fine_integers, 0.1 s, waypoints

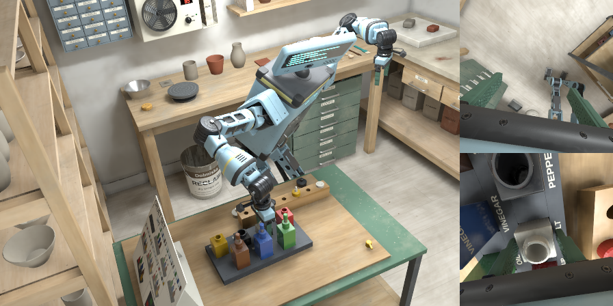R 300 -630 64, 0 0 -100, -88 48 0, 62. L 368 364 278, 0 0 -100, 0 -100 0, 110. Base. Camera 966 -1540 1238, -54 62 -58, 80 60 -10
29982,-63031,6357,-16017,26984,-50,6239,36777,36363,27765,-31416,0,2,11000,0,0,0

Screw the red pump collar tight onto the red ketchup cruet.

29987,-63029,8661,-16132,27046,-92,6239,36774,36371,27771,-31416,0,0,11000,-5,0,-3
